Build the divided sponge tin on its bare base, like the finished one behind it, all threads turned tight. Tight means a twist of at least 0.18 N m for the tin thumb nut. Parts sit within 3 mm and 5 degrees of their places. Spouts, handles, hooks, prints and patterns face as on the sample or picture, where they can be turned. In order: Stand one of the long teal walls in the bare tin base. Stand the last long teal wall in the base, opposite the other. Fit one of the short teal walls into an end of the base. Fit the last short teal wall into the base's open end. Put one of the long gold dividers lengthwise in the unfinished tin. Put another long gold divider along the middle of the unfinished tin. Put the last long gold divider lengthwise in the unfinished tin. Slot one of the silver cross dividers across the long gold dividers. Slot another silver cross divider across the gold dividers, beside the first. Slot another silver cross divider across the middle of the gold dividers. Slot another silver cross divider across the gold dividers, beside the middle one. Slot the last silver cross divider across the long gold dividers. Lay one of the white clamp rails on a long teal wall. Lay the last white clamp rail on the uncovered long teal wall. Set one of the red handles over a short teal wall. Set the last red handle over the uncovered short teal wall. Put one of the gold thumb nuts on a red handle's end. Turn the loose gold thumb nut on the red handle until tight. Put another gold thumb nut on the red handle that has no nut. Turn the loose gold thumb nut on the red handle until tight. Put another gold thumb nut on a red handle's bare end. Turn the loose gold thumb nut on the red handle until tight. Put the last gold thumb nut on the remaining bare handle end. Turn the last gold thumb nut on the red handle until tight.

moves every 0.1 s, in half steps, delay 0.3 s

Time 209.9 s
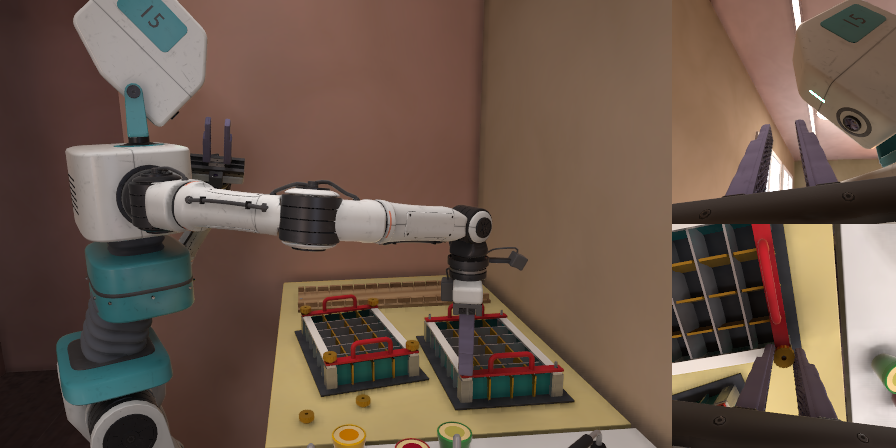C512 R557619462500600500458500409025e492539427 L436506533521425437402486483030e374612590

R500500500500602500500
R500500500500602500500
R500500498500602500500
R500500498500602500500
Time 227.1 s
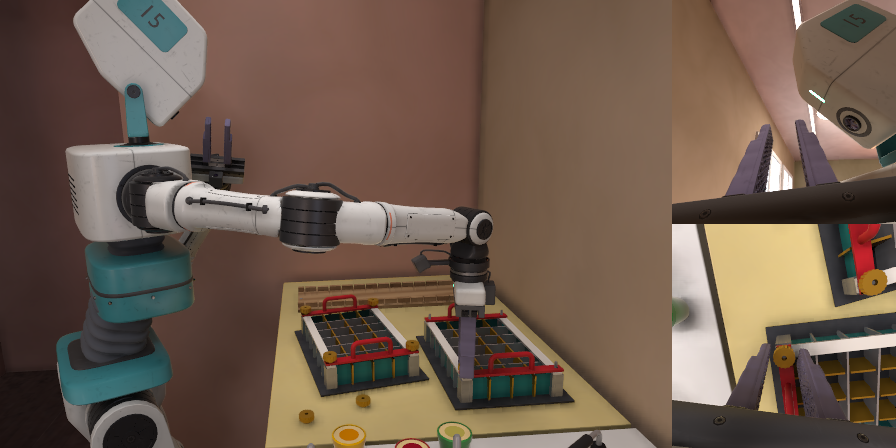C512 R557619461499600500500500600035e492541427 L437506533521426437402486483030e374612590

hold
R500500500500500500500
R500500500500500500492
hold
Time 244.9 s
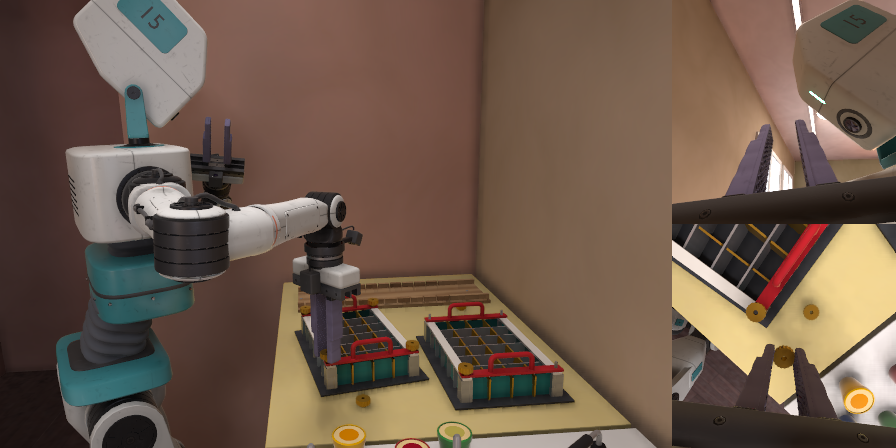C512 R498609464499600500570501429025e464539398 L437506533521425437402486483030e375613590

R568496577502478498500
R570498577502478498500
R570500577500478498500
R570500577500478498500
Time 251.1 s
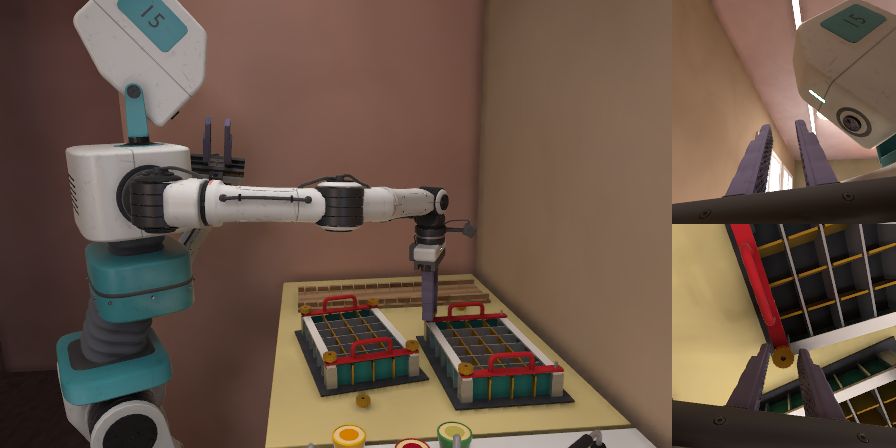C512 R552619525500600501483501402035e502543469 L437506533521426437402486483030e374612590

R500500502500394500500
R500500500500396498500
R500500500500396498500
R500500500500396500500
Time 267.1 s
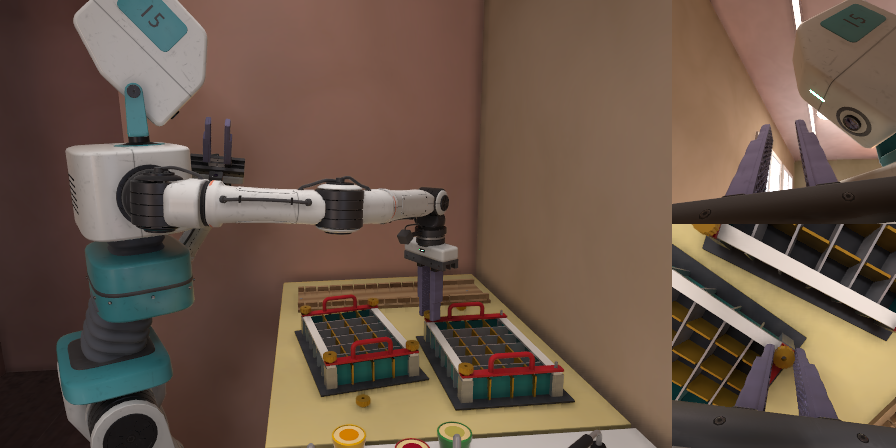C512 R552620525500600500448500585025e502544470 L437506533521426437402486483030e374612590

R500500500500606500500
R500500500500606500500e500492500
R500500500500606500500
R500500500500606500500
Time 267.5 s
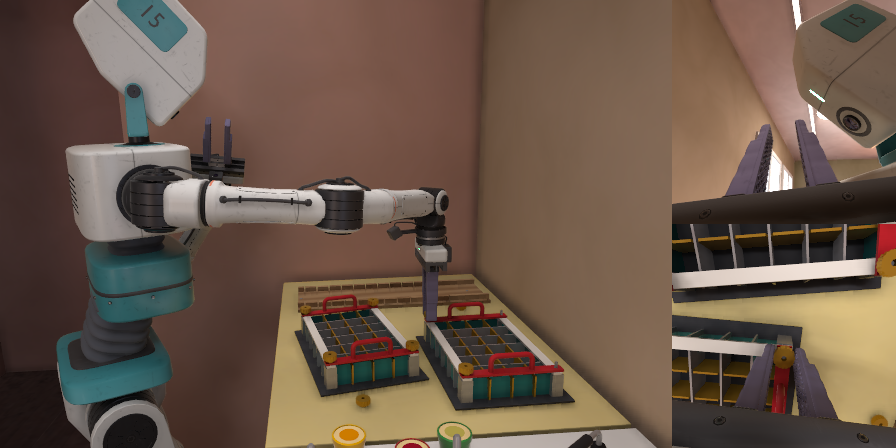C512 R552620525500600500517500598025e502544470 L437506533521426437402486483030e374612590

R500500500500606500500
R500500500500606500500
R500500500500606500500
R500500500500606500500
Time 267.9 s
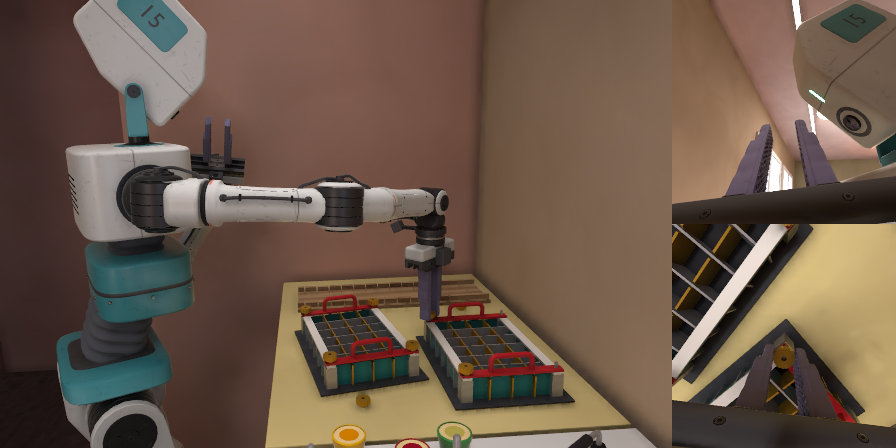C512 R552620525500600500583500556025e502543470 L437506533521425437402486483030e374612590

R500500500502606500500
R500500500502606500500
R500500500500604500500
R500500500500604500500
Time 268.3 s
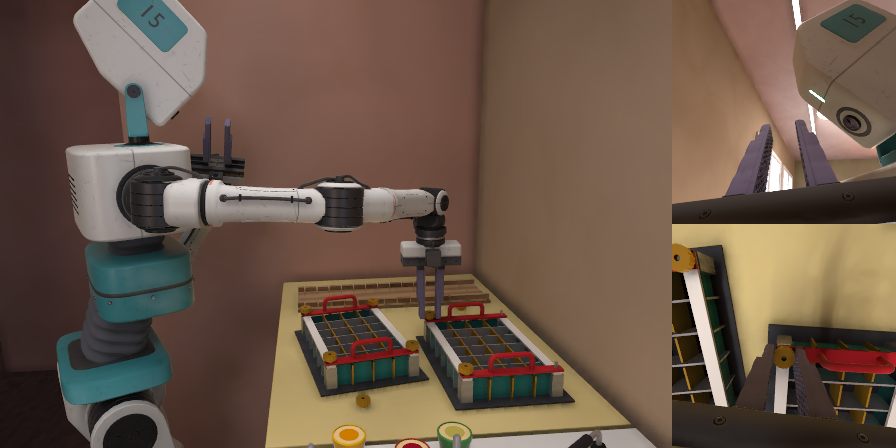C512 R552620525500600500598500480025e502543470 L437506533521425437402486483030e374612590

R500500500502606500500
R500500500502606500500
R500500500502606500500
R500500500502606500500
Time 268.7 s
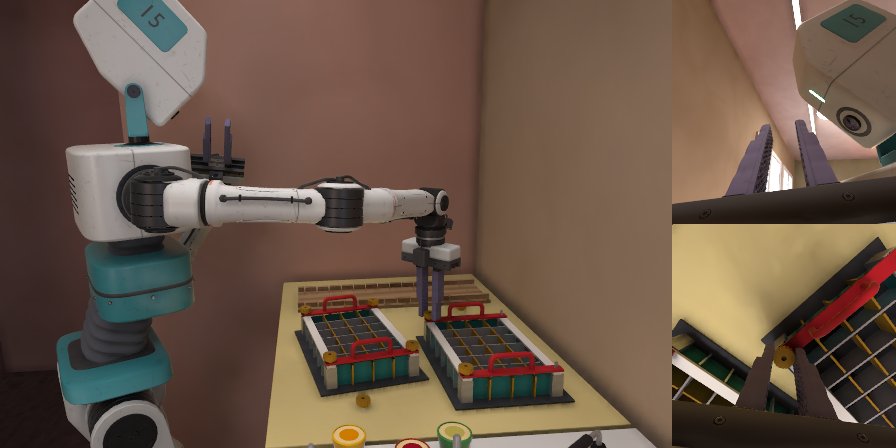C512 R552620525500600500554500416025e502544470 L437506533521425437402486483030e374612590

R500500500502606500500e502492500
R500500500502606500500 Le502500502
R500500500502606500500
R500500500502606500500
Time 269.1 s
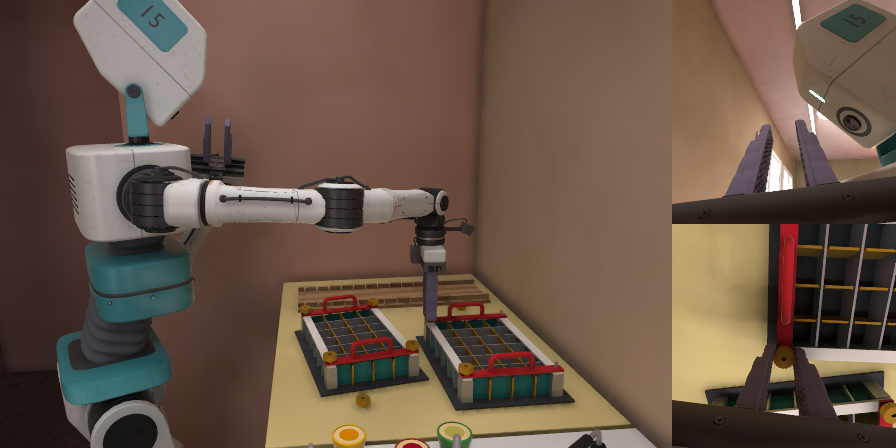C512 R552620525500600500478500402025e502543470 L437506533521426437402486483030e374612590

R500500500502606500500
R500500500500606500500
R500500500500606500500
R500500500500606500500
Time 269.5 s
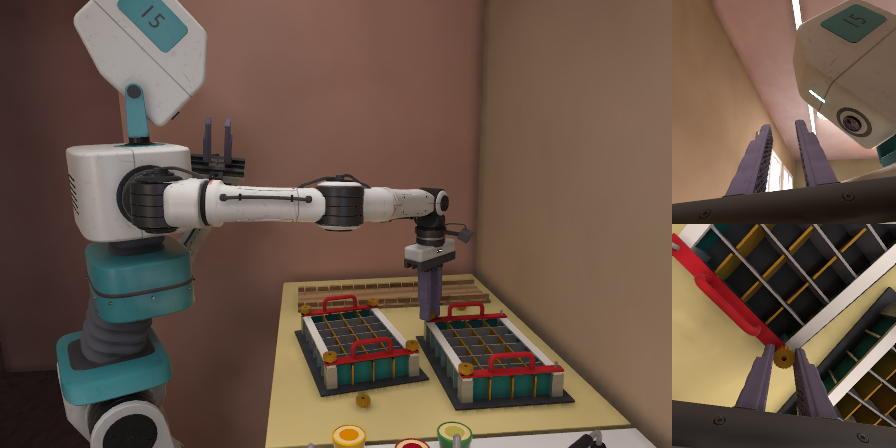C512 R552620525500600500415500448025e502543470 L437506533521425437402486483030e375612591

R500500500500598500510
R500500500500558500500
R500500500500510500500
R500500500500456500500
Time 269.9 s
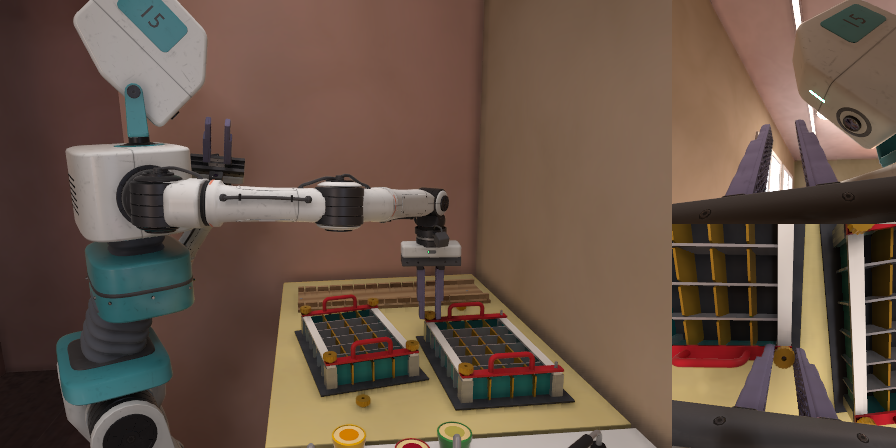C512 R552620525500600500403500523025e502543470 L437506533521426437402486483030e375612590

R500500500500414500500
R500500500500398500500
R500500500500396500500
R500500500500396500500
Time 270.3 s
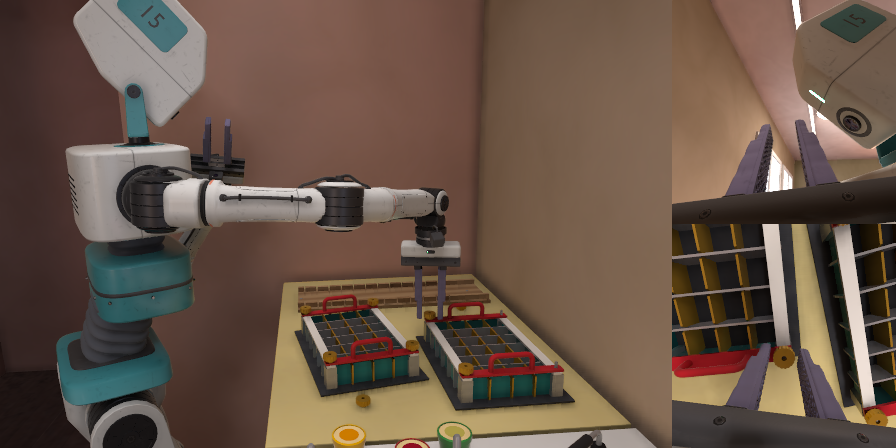C512 R552620525500600500400500498035e502543470 L437506533521426437402486483030e374612590

R500500500500396498500
R500500500500396498500
R500500500500396500500e500494500
R500500500500396500500
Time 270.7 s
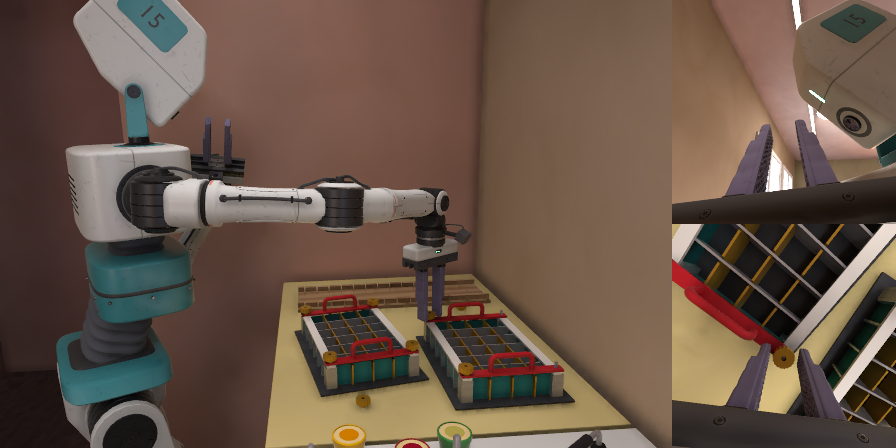C512 R552620525500600500431500428035e502543469 L437506533521425437402486483030e374612590

R502500502500396500500
R500500500500396500500
R500500500500396500500
R500500498500396500500
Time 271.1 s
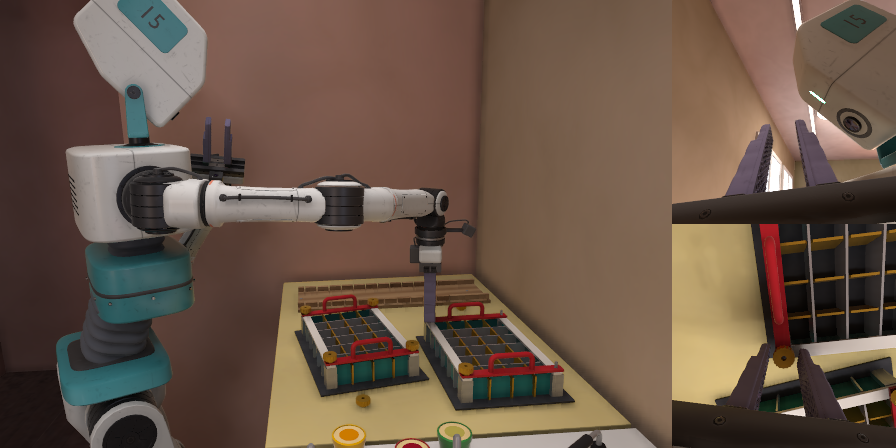C512 R552620525500600500512500401035e502543470 L437506533521425437402486483030e375612591

R500500500500396500500
R500500500500396500500
R500500500500396500500
R500500500500396500500
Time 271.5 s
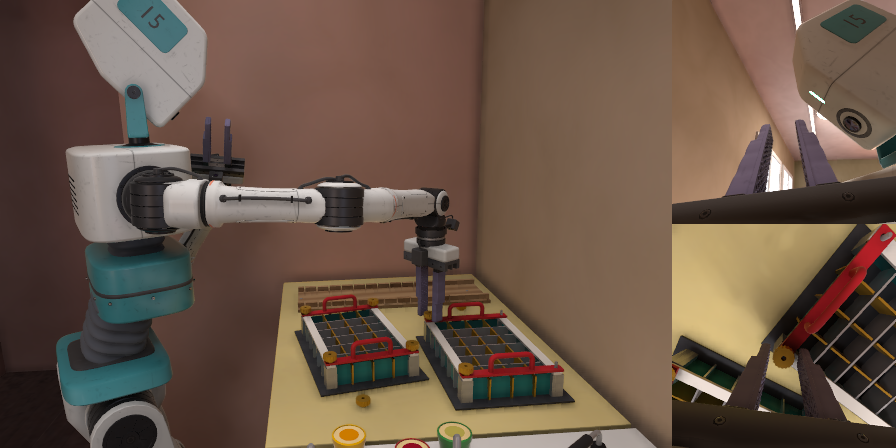C512 R552620525500600500572500431035e502543470 L437506533521426437402486483030e375612591

R500500500500396500500
R500500500500396500500
R500500500500396500500
R500500500500396500500
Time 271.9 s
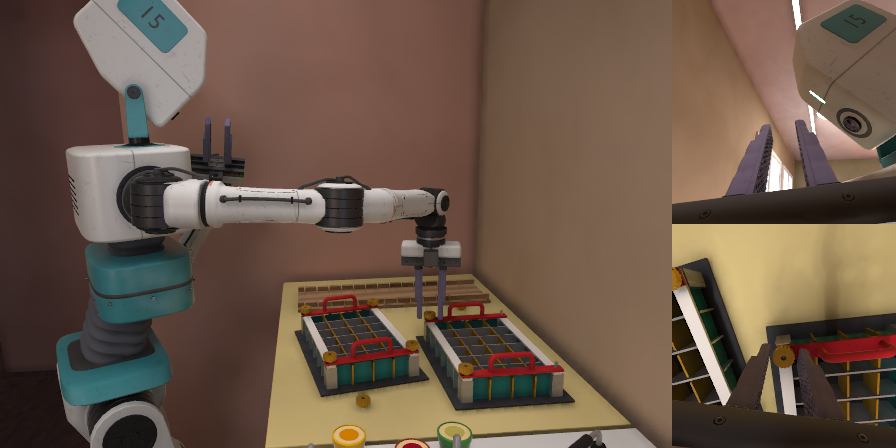C512 R552620525500600500600500502035e502544470 L437506533521426437402486483030e375612591

R500500500500396500500
R500500500500396500500
R500500500500396500500
R500500500500396500500
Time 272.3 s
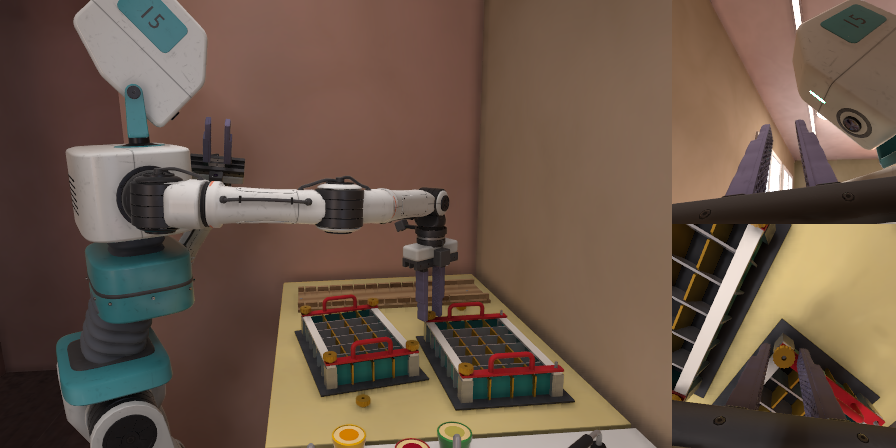C512 R552620525500600500569500572035e502544470 L437506533521426437402486483030e375612591

R500500500500396500500
R500500500500396500500
R500500500500402500485
R500500500500436500500
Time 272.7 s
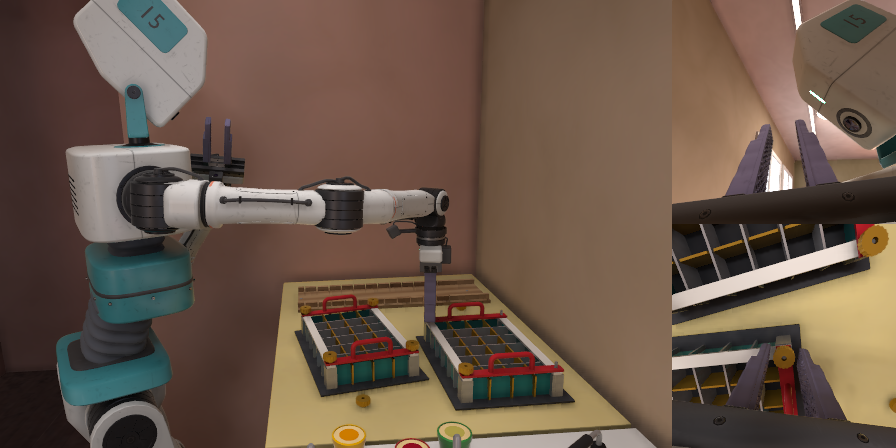C512 R552620525500600500497500600035e502544470 L437506533521426437402486483030e375612591

R500500500500474500500
hold
hold
hold
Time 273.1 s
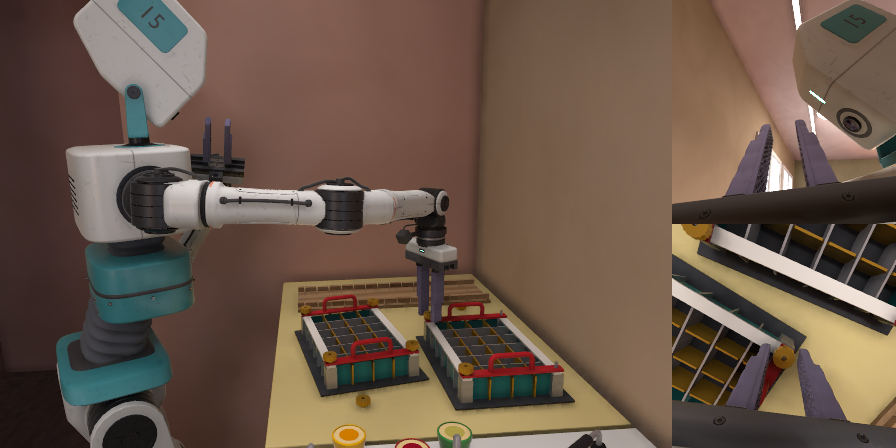C512 R552620525500600500451500587026e502544470 L437506533521426437402486483030e375612591

R500500500500500500492
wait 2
R500500500500546500500e500492500
R500500500500592500500
R500500500500608500500
R500500500500608500500
R500500500500608500500
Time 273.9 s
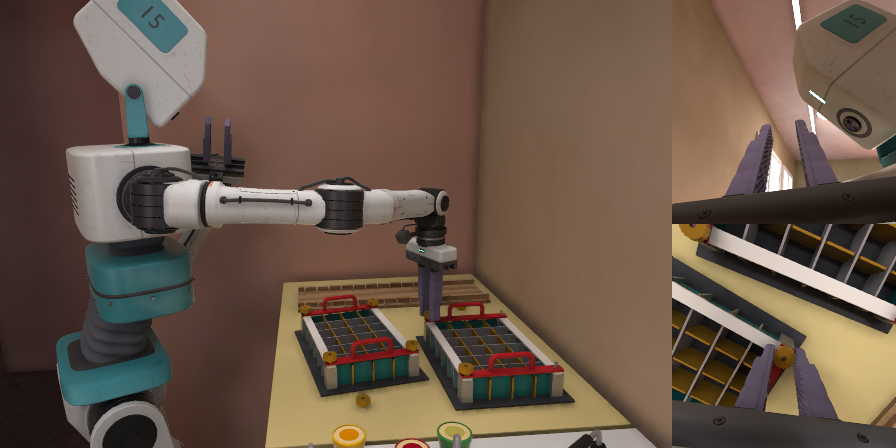C512 R552620525500600500472500596025e502543470 L437506533521426437402486483030e374612590

R500500500500608500500
R500500500500610500500
R500500500500610500500
R500500500500610502500
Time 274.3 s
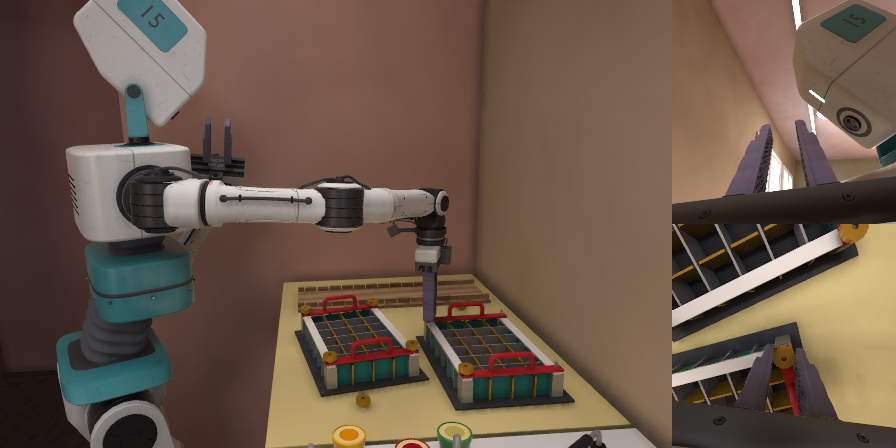C512 R552620525500600500551500586025e502544470 L437506533521426437402486483030e374612590

R500500500500608502500
R500500500500608500500
R500500500500610500500
R500500500500610502500
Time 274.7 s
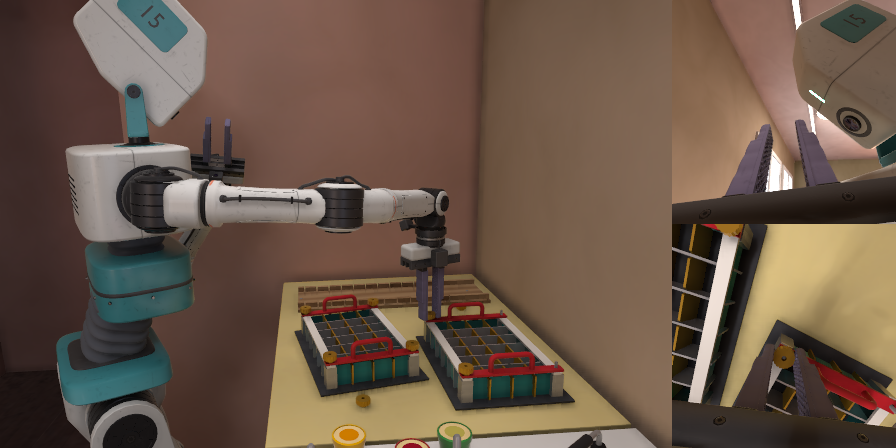C512 R552620525500600500598500521025e502544470 L436506533521425437402486483030e375612590

R500500500500608500500
R500500500502608500500
R500500500502610500500e502492498
R500500500502610500500
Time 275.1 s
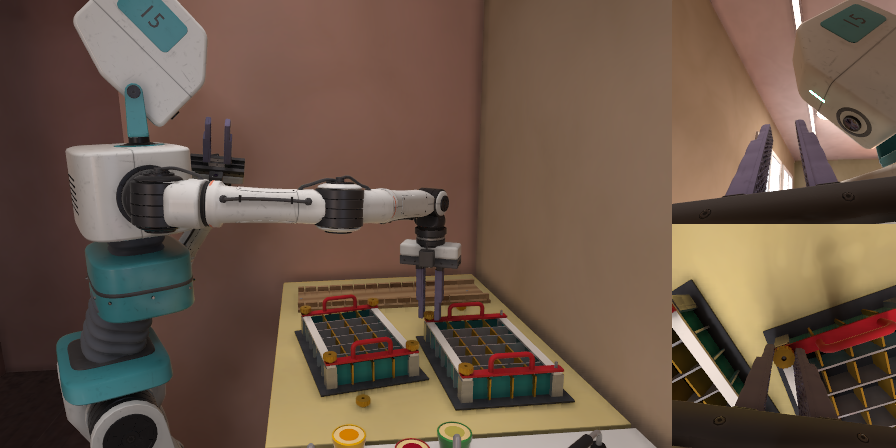C512 R552620525500600500576500435025e502544470 L436506533521425437402486483030e375612590

R500500500502610500500
R500500500502610500500
R500500500500606500500
R500500500500464500500
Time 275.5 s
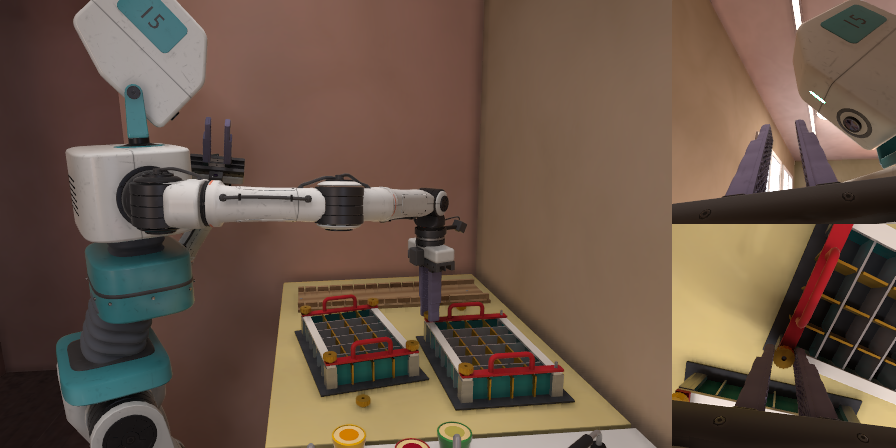C512 R552620525500600500514500401025e502543469 L437506533521425437402486483030e375613591

hold
hold
R500500500500490500504
hold
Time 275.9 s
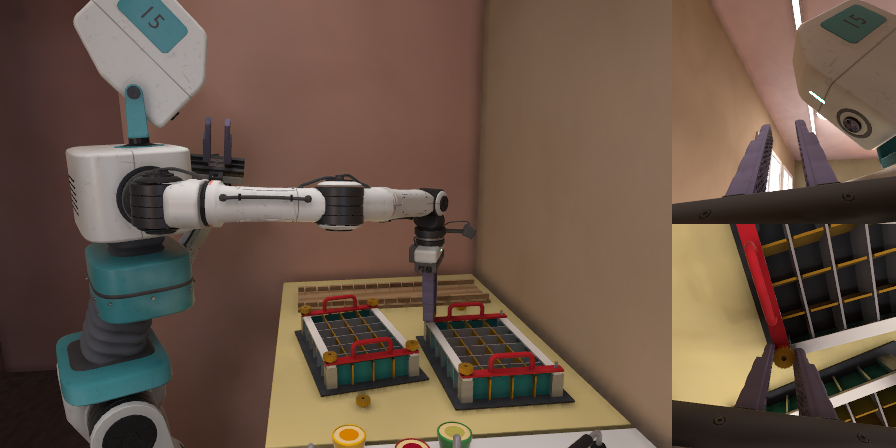C512 R552620525500600500490500401025e502543469 L437506533521425437402486483030e375613591

R500500500500510500500
R500500500500532500500
R500500500500554500500
R500500500500562500500
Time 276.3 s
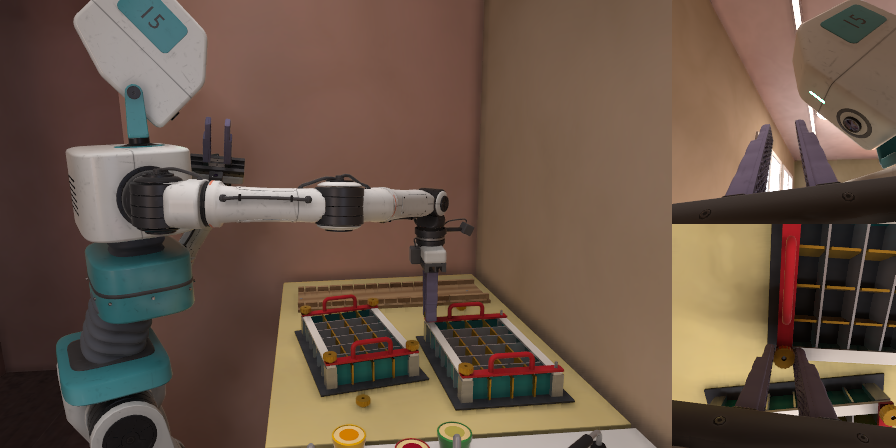C512 R552620525500600500499501400025e502543469 L437506533521426437402486483030e375613591

R500500500500556500500
R500500500500546500500
R500500500500532500500
R500500500500516500500
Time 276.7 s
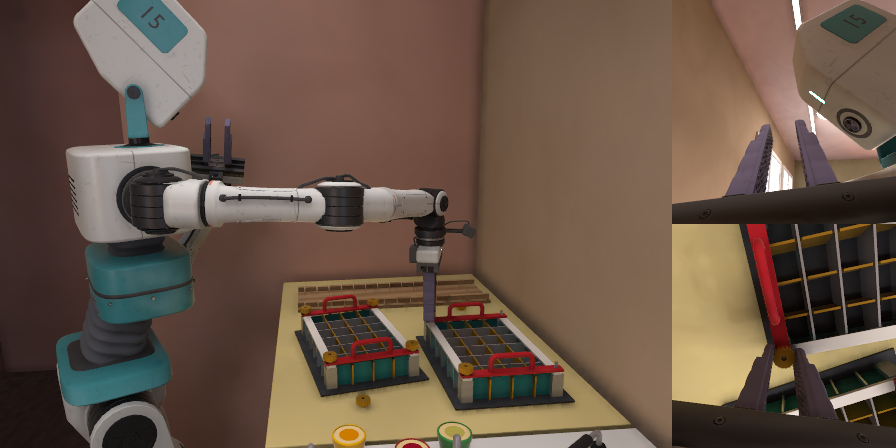C512 R552620525500600500464500407025e502543469 L437506533521426437402486483030e375613591

hold
hold
R500500500500504500515
hold
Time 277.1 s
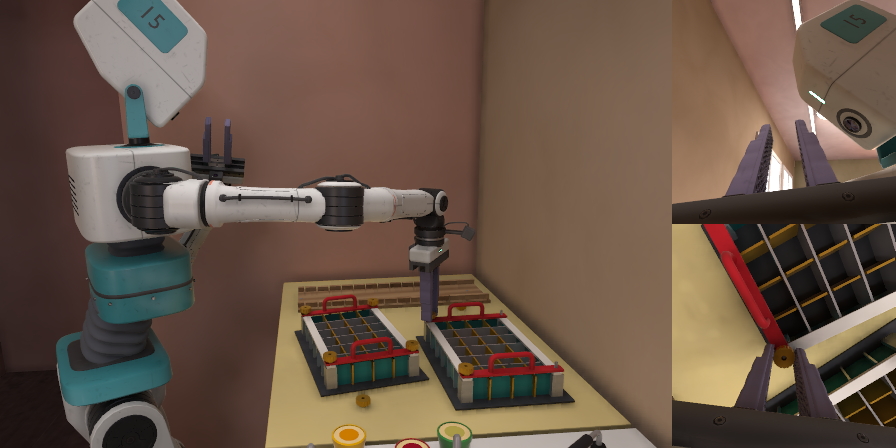C512 R552620525500600500448500414025e502543469 L437506533521425437402486483030e375613591

hold
hold
hold
hold
R500496500
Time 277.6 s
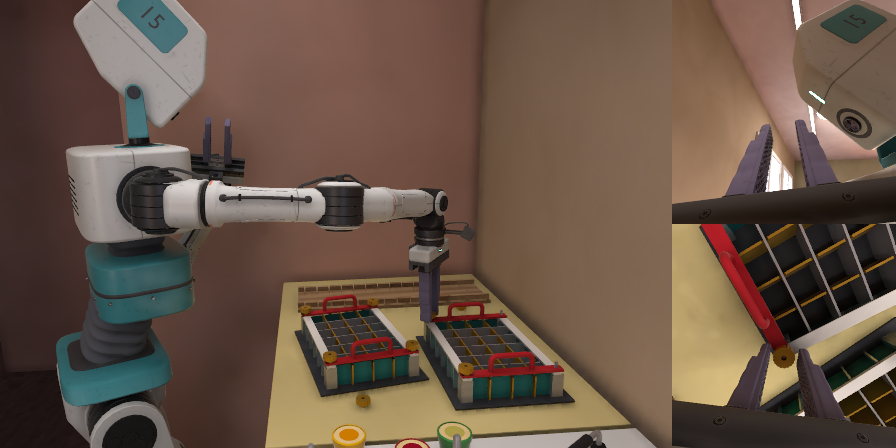C512 R552620525501600500447500415040e502543469 L437506533521425437402486483030e375613591

R500486500
R500476500500496500500
R500474500500488500500
R500476500500480500500
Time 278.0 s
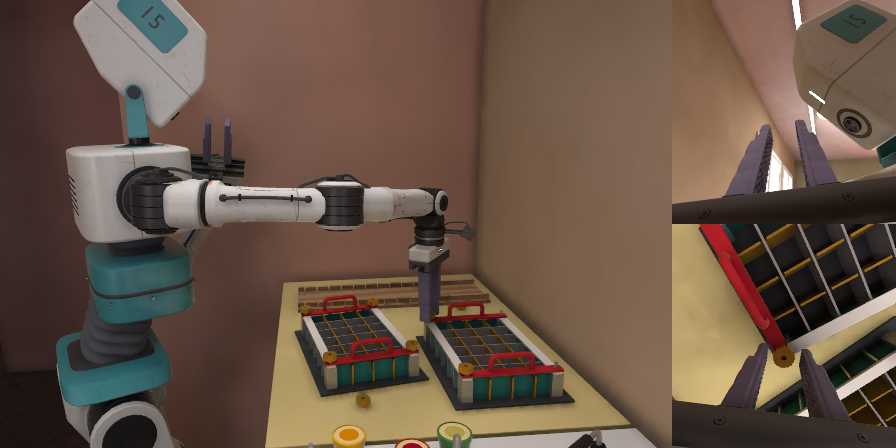C512 R552619525501600500447500415040e502542469 L437506533521426437402486483030e375613591

R500478500500472500500
R500476500500466502500
R502476502500464502500
R501476504500464500500
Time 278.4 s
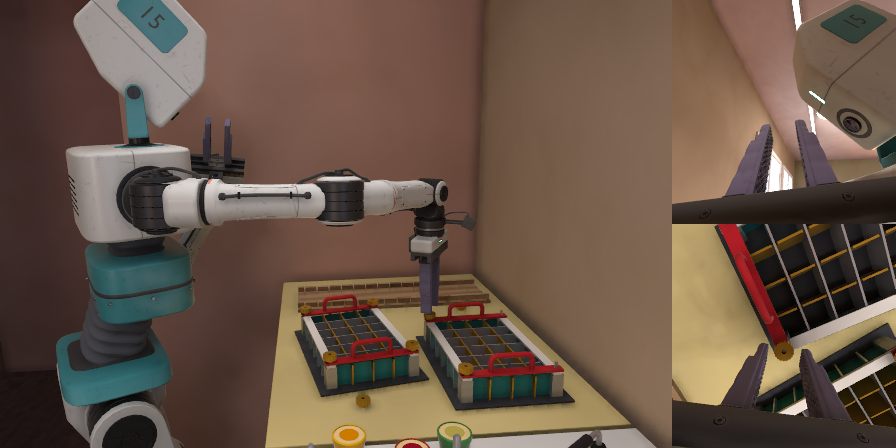C512 R552613525501600500460500409040e502540469 L437506533521426437402486483030e375613591

R499476504500466500500
R501480506500466500500
R502490513500464500500
R501498515498472500500
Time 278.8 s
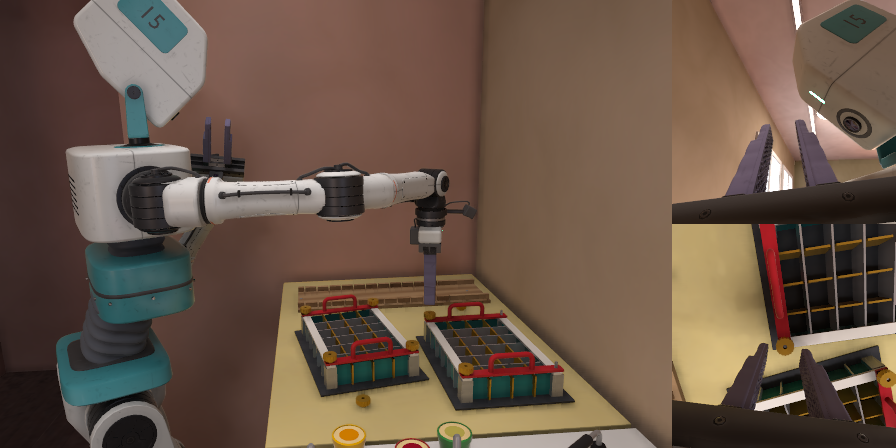C512 R552607526500600500489500401040e502538470 L437506533521426437402486483030e375613591

R500502508500486500500
hold
hold
hold
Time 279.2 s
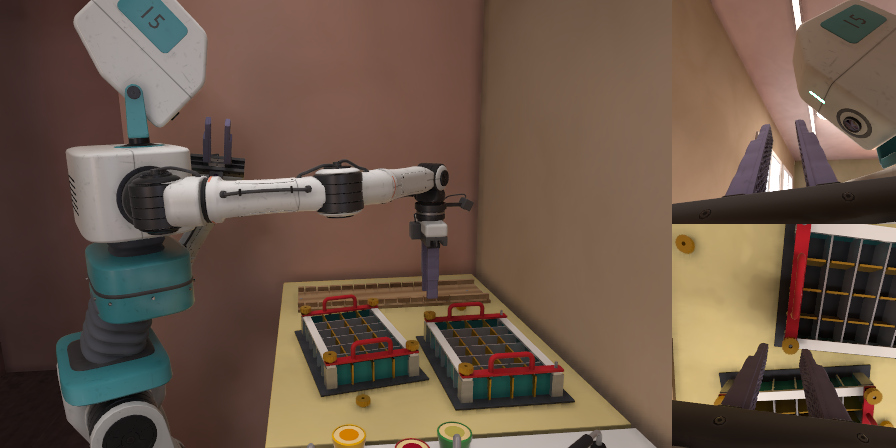C512 R552607528500600500506500400040e502537473 L437506533521425437402486483030e375613591

B503500504
B511500517
B522501535
R503502507498500500500 B530501549
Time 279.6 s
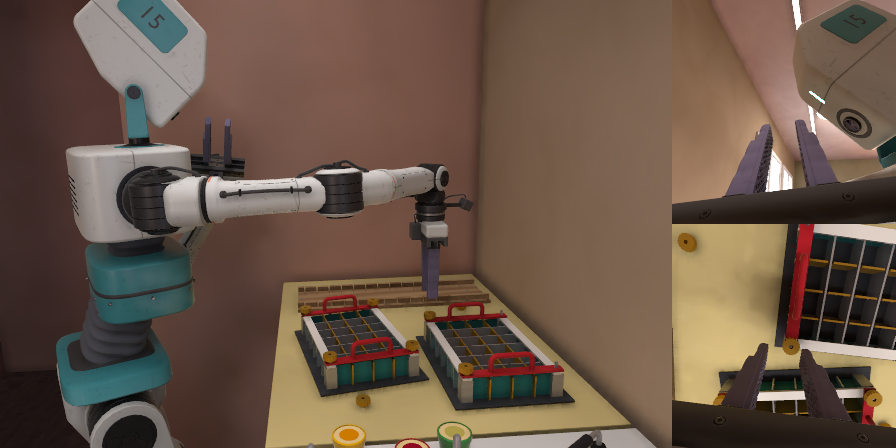C512 R552607528500600500506500400040e502537473 L437506533521426437402486483030e375613591

B533501552
R500500502 L500500502 B528501545
B518501530
B509501510
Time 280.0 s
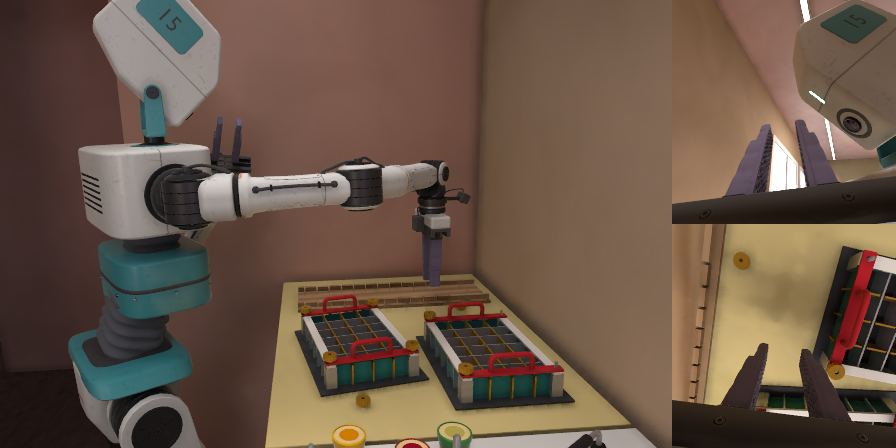C512 R558607558500600500519500402040e515537496 L443506547530425440405486470030e374613596

R499496494 B512500493
B526499482
B540499476
L509502506 B546499474
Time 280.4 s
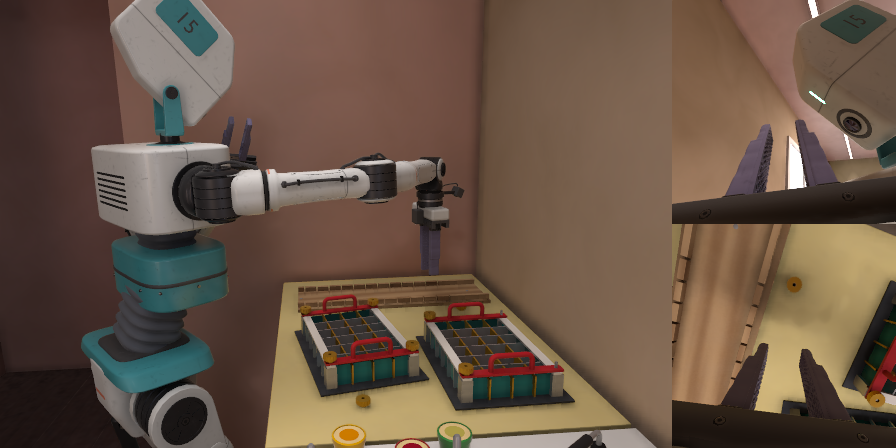C512 R561606569501600500523499403040e521537506 L446506553532426441407487466030e376612600

R500502500 B542499477
B530500484
R498498500 B513500493
hold
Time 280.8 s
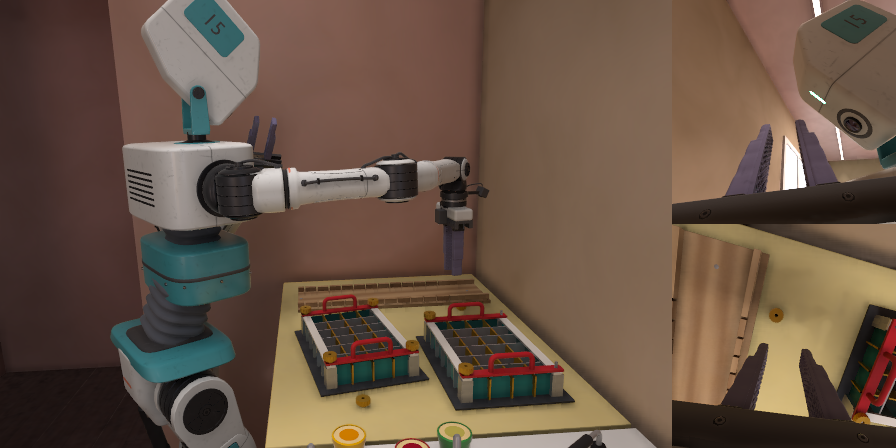C512 R579607568500600500516500401040e534537508 L463506561528425439405486473030e396612612

hold
hold
hold
hold
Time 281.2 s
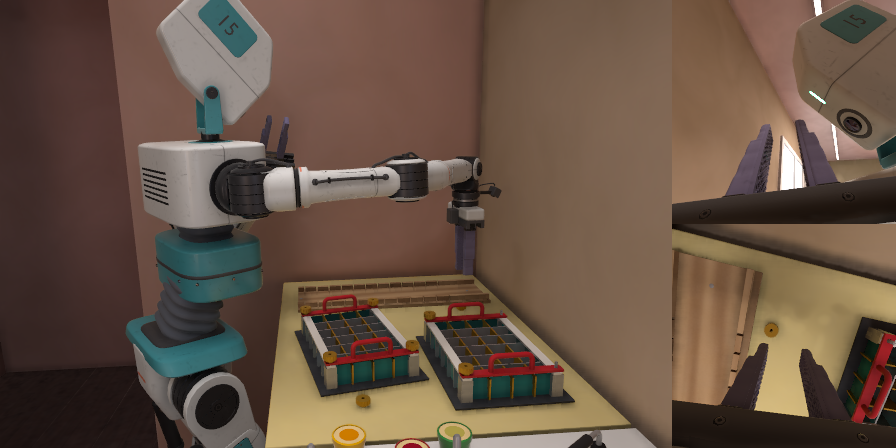C512 R581606568500600500515500401040e536537508 L465506562527425439404487474030e399612614

hold
R502496513500486500500
R501496525500470500500
R501508527500464500500
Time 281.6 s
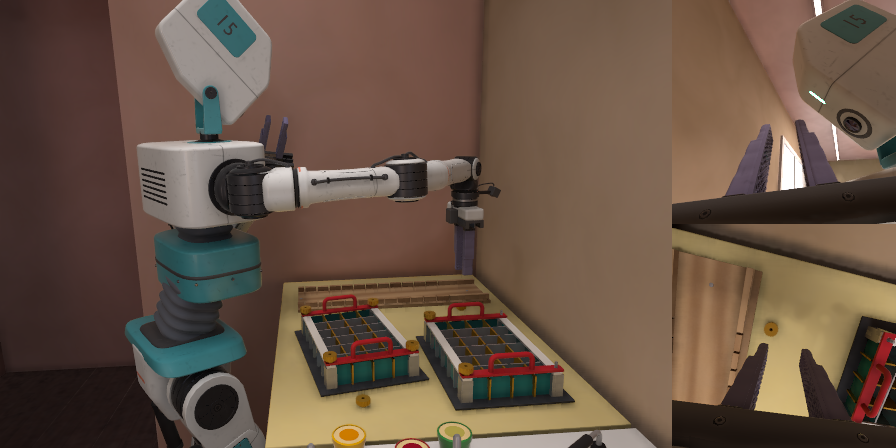C512 R582607568500600500515500401040e536537508 L466506562527425439404486474030e399612614

R502524519500464500500
R502532513500466500500
R500534508500466500500
R501536504500464500500
